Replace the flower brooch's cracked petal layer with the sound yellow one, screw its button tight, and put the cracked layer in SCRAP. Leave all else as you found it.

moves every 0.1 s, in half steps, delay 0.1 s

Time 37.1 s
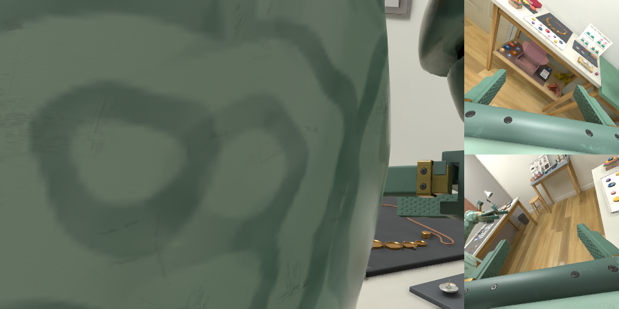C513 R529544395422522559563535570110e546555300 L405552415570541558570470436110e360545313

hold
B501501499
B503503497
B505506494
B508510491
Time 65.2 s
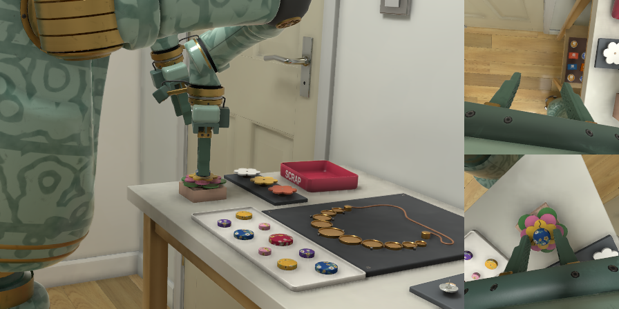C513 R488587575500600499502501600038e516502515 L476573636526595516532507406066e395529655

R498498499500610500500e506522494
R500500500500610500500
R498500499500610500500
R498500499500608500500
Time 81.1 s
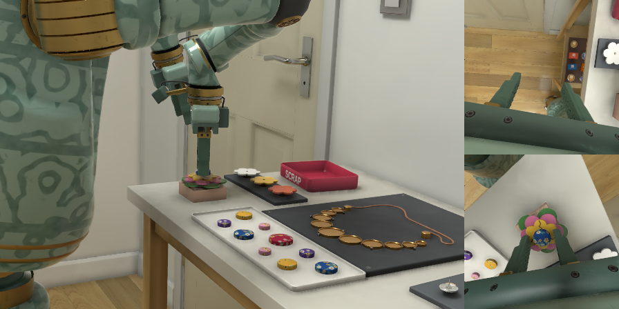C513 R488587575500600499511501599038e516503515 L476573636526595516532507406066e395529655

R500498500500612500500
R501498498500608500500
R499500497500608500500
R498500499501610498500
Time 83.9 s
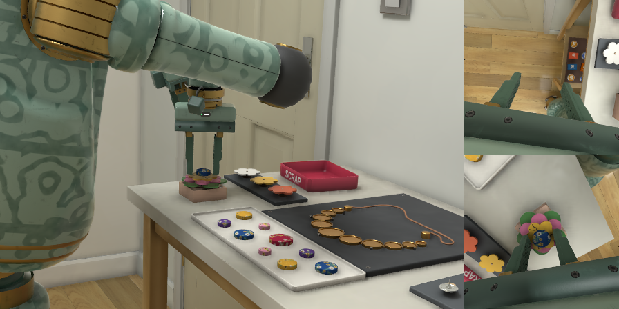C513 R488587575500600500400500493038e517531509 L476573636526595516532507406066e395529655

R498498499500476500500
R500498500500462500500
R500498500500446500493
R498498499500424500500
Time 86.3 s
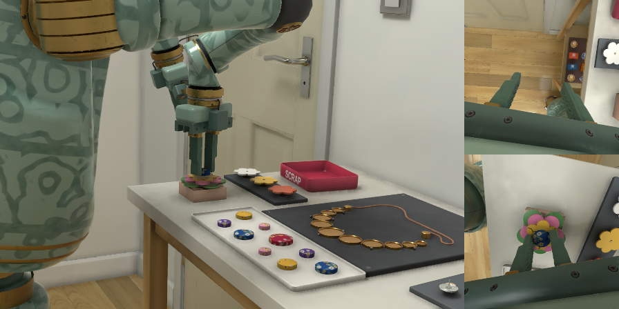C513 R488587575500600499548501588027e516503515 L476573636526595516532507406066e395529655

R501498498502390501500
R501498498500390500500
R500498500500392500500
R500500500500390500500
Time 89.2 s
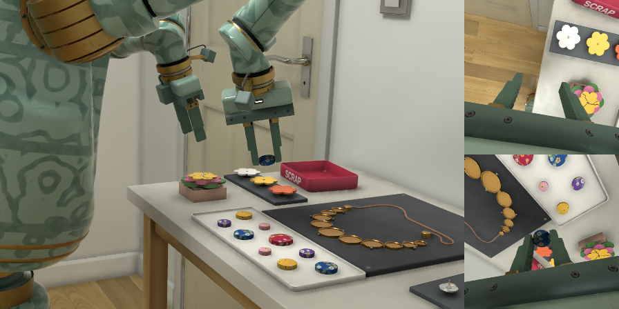C513 R518572540521596520402521502027e525480470 L483576602527595517545503411060e425531650

R513494485 L523522400496490499500e601488446
L523532415496492499500e584496445
L519534441e555502459
L513530464e529504474
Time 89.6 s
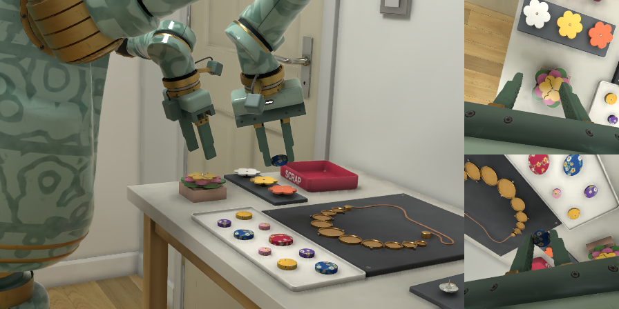C513 R521571535524595522403524503027e524480464 L488580581527595517552501414060e446528639

L505516485e510504488
L500506494e503504499
hold
hold
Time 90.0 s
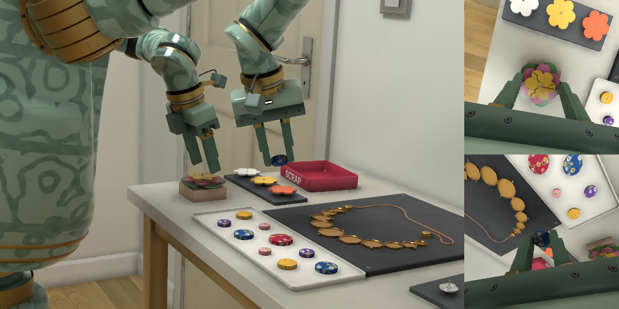C513 R521571535524595522403524503027e524480464 L489585576527595517552501415060e451528635

hold
hold
hold
L498498499
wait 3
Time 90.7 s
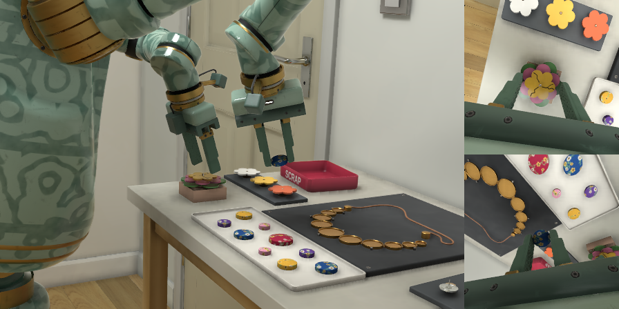C513 R521571535524595522403524503027e524480464 L489584576527595517552500414060e451528635

L498502499
L496506499501502498500
L494508498
L496510499e500498500
L500512500e500496500
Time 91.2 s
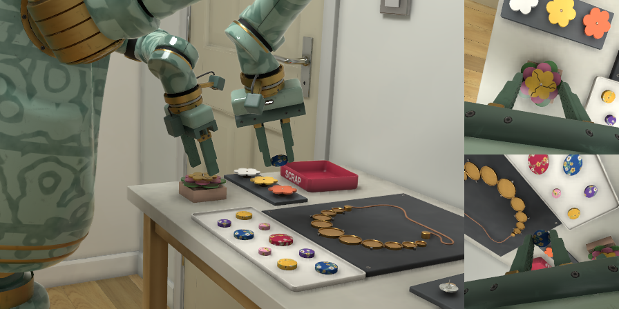C513 R521571535524595522403524503027e524480464 L489586576528595517551500414060e450529635

L501510498e500498500
L499510497e500502500
L500508500e502498501
L500506500e504492501
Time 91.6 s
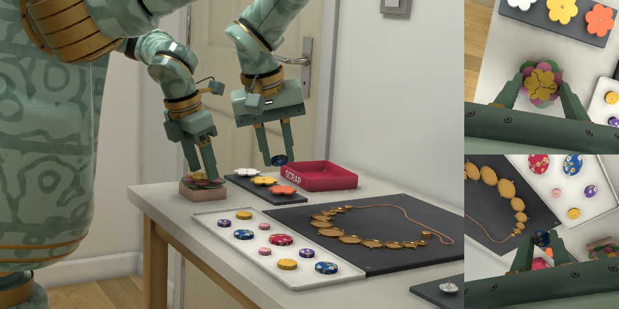C513 R521571535524595522403524503027e524480464 L489588576528595517551500414060e451529635

L500504500e502492501
L498506499e502492501
L498498499e500500500
hold
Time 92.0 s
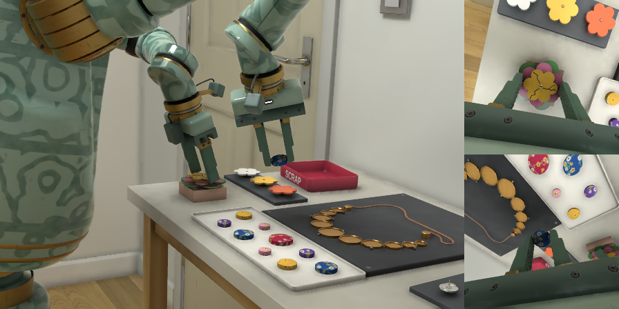C513 R521571535524595522403524503027e524480464 L489589576528595517551500414060e451527635

hold
hold
hold
L500500500
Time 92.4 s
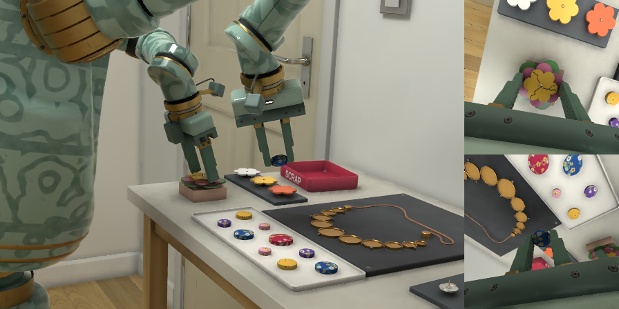C513 R521571535524595522403524503027e524480464 L489589576528595517551500414060e451527635

L500500500500500500491
hold
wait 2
L497500501500500500496
hold
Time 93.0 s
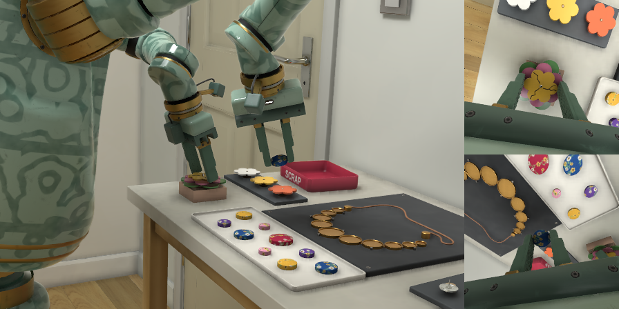C513 R521571535524595522403524503027e524480464 L489589576528595517551500414054e451527635

hold
hold
L500490500
L500480500e506478502
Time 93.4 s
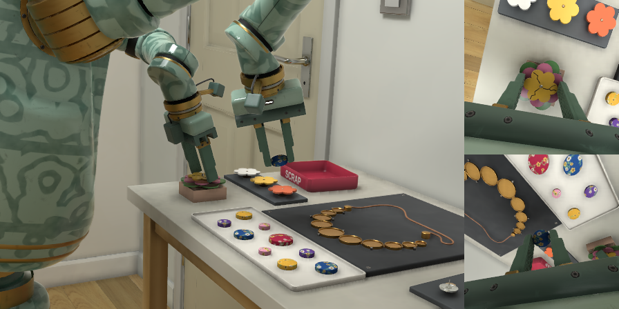C513 R521571535524595522403524503027e524480464 L489588576528595516551500414053e451527635

L500466500e510460503
L506458502e510446503
L531458516500504500500e502446507
L559466533500508500500e492462512
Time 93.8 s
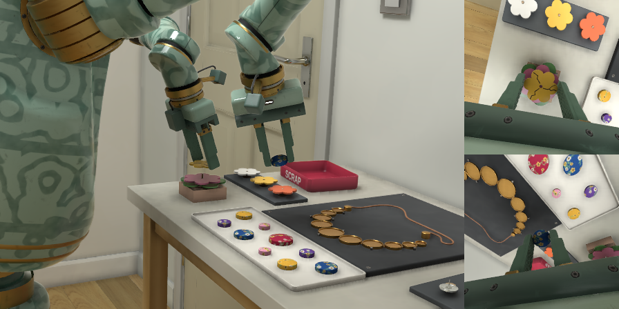C513 R521570535524595522403524503027e524480464 L491581577528595516550500413053e452517636

L580482546501510498500e489482513
L593494552499510497500
L596500553501512496500
L596500553501512496500
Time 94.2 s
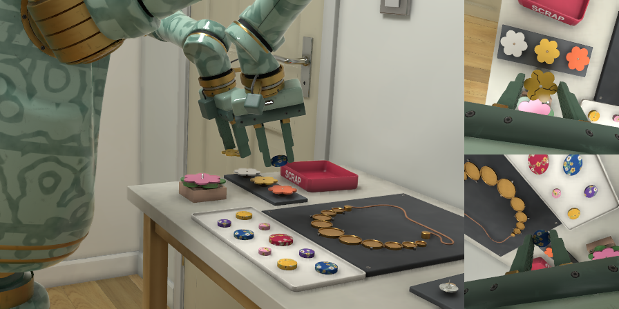C513 R521571535524595522403524503027e524480464 L509579588529595514543500410053e451515638

L596500553501512496500
L598500556501512496500
L596500553501512496500
L595502553501512496500
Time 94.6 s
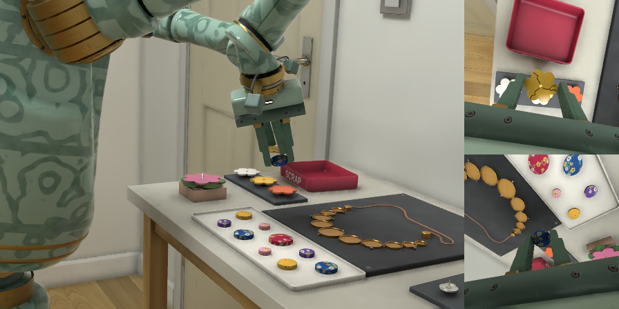C513 R521571535524595522403524503027e524480464 L527579597532594512537500407053e453516636

L586512548501510496500
L573522542501508496500
L547530525
L520534510501504498500
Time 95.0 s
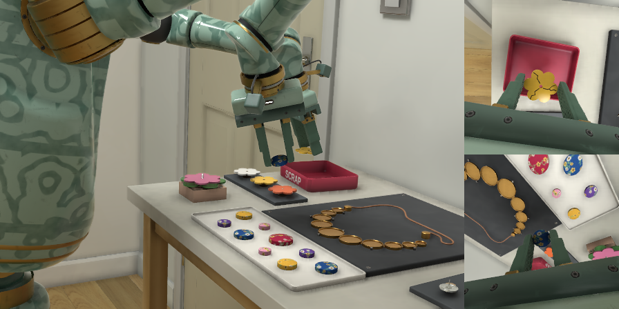C513 R521571535524595522403524503027e524480464 L544582607534594510531500405053e459519630

L504524501
hold
hold
hold
hold
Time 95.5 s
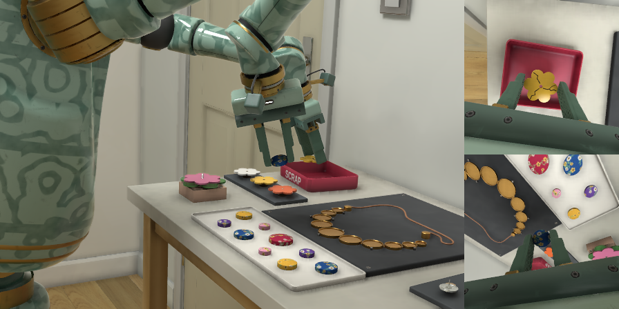C513 R521571535524595522403524503027e524480464 L545586607534593510529500404053e460522628

L498512499
L498528499
L498540499
L498542499
L500532500
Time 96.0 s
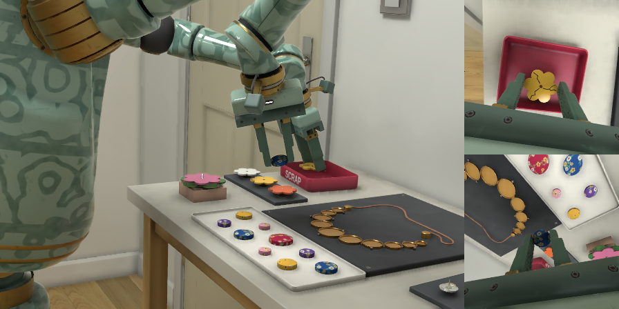C513 R521571535524595522403524503027e524480464 L545591607534594510529500404053e460525627

L500522500
L500510500
hold
hold
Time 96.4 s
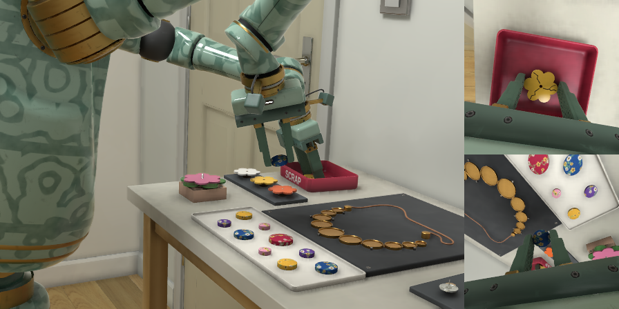C513 R521571535524595522403524503027e524480464 L545597607534593510529500404053e460528626

L498498499
L498498499500498500510
L498498499500498500506
hold
hold
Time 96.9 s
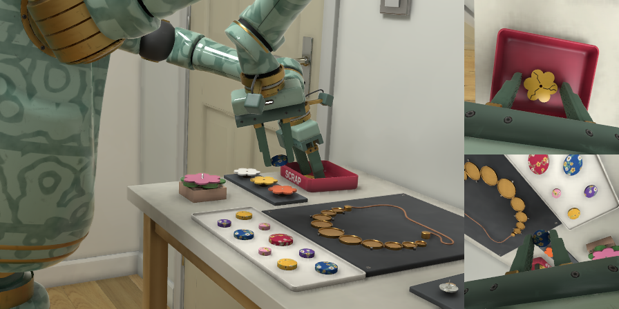C513 R521571535524595522403524503027e524480464 L545597607534593510530500405060e460528626

L500496500
L500486500
L498472499
L496452499
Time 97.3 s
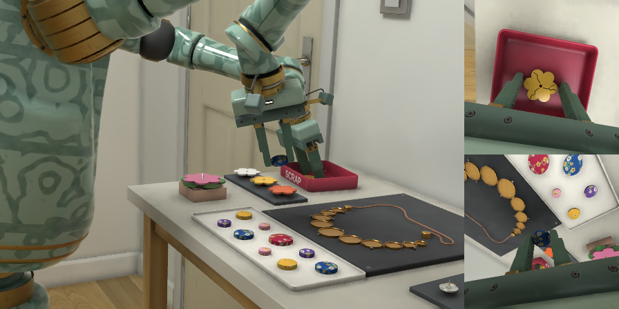C513 R521571535524595522403524503027e524480464 L545596607534593510530500405059e460527626

L489436494
L464442476500494500500
L433460458499488502500
L414482448501484503500
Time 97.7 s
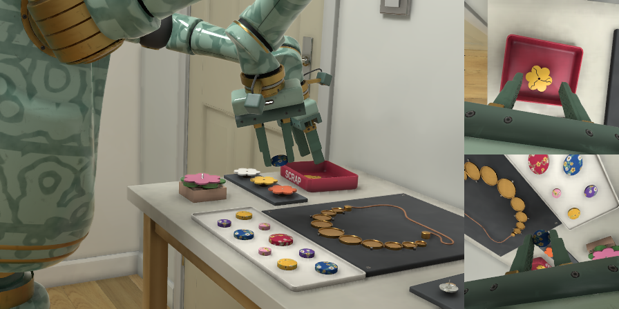C513 R521571535524595522403524503027e524480464 L542585605534593511531500405059e458521630

L409498444501484503500
L414516448499484504500
L428526454499486504500
L452534472499492502500
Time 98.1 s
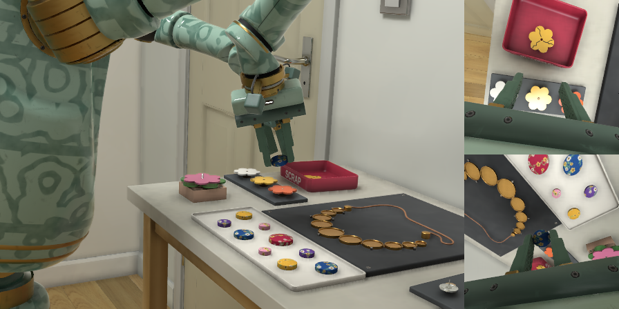C513 R521571535524595522403524503027e524480464 L524583595532594515542500409059e454519635

L477534486
L495522496
hold
hold
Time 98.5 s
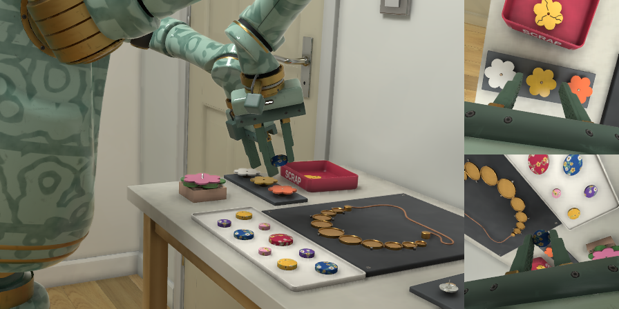C513 R521571535524595522403524503027e524480464 L518589591531594516545500411059e453522635

hold
L502508501500498500500
L502518501
L502522501
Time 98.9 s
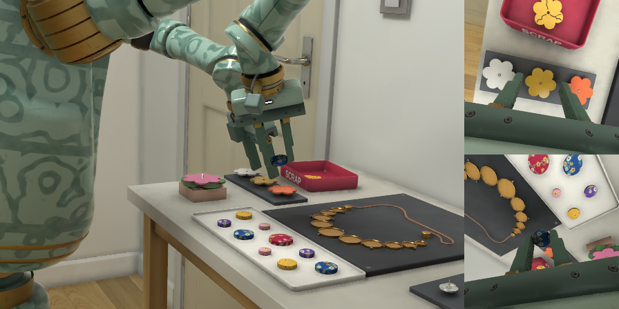C513 R521571535524595522403524503027e524480464 L519591591530594516546500411059e454523634

L500518500
L498510499
hold
L500500500
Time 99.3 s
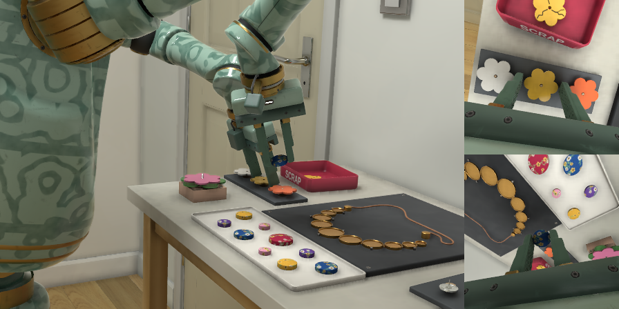C513 R521571535524595522403524503027e524480464 L519594591530594516546500411059e454525634

hold
L500498500500500500491
hold
hold
hold
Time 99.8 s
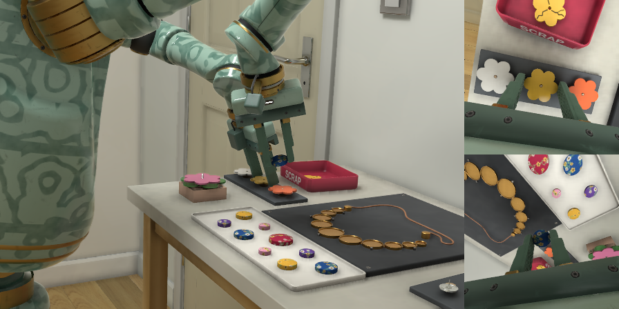C513 R521571535524595522403524503027e524480464 L519594591530594516546500411053e454525634

hold
L498500499500500500496
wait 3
L500490500
L500482500
L500472500
L496464499
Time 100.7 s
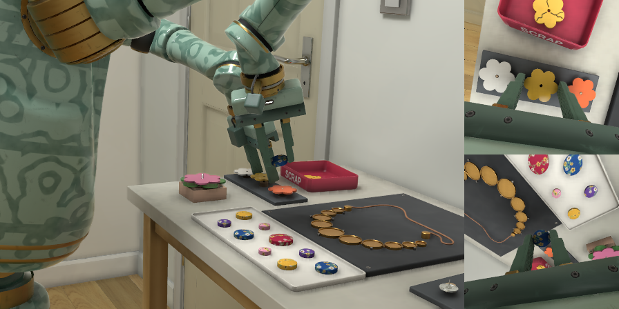C513 R521571535524595522403524503027e524480464 L519591591530594516546500411053e454523634

L484452491
L467446483
L443460469
L422480461
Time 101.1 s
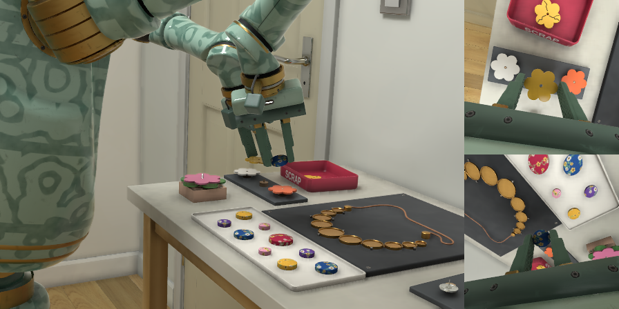C513 R521571535524595522403524503027e524480464 L514582589531594516546500411053e453519635

L411496455
L409502455499498502500
L417506457e509490492
L430510463e514482488
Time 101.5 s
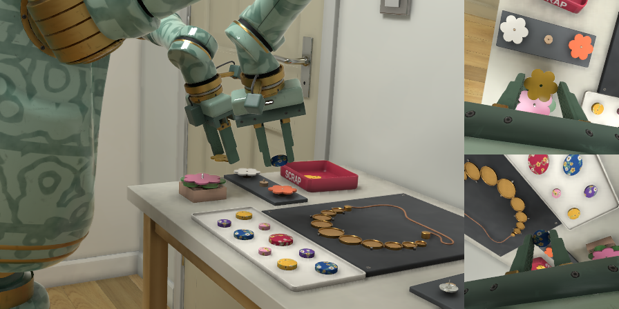C513 R521571535524595522403524503027e524480464 L495581579531594516547500411053e452516637

L455518475e512490489
L476524488e509500490
L491518495e506502495
hold
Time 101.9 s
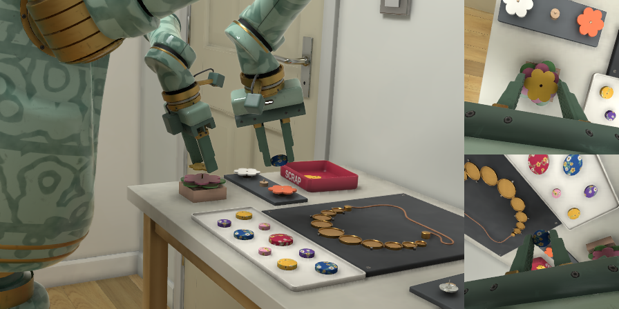C513 R521571535524595522403524503027e524480464 L488585576530594516547500412053e454515635

hold
hold
L499500502
L499504502
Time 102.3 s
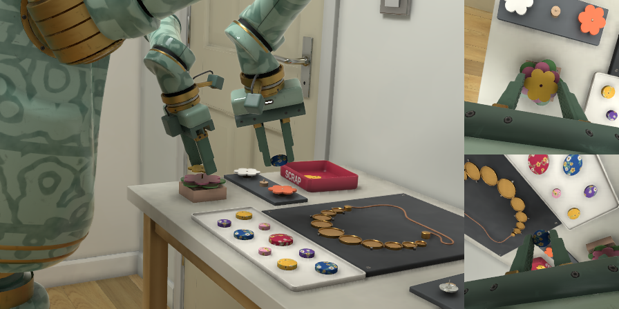C513 R521571535524595522403524503027e524480464 L488585576530594516546500411053e454515635

L499508502
L500508500
L498508499
L498508499
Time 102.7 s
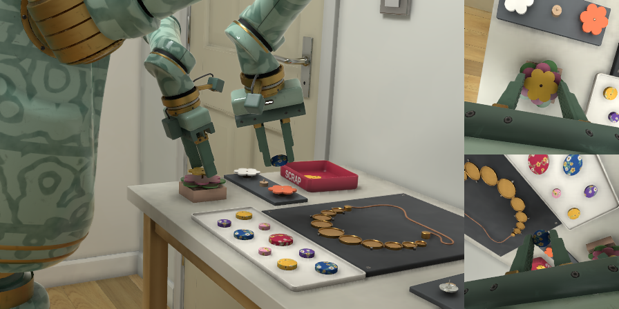C513 R521571535524595522403524503027e524480464 L488587576530594516546500411053e454516635

L498510499
L500510500
L500506500
hold
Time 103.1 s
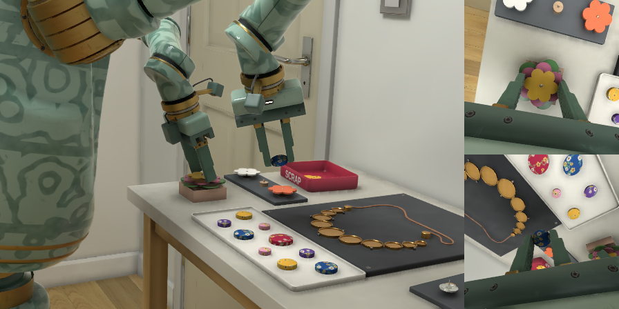C513 R521571535524595522403524503027e524480464 L488589576530594516546500411053e454517635

hold
L500500500500500500511
hold
hold
L498500499
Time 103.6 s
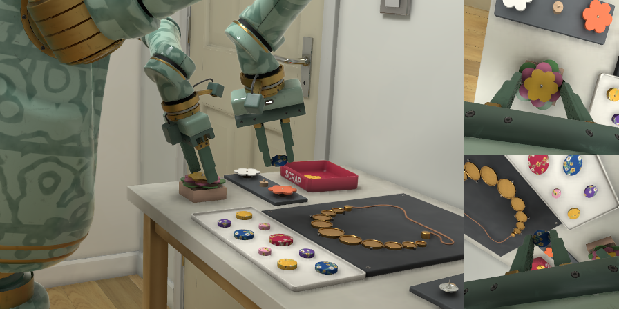C513 R521571535524595522403524503027e524480464 L488589576530594516546500411064e454518635

L498494499
L498484499
L498468506
L497452516
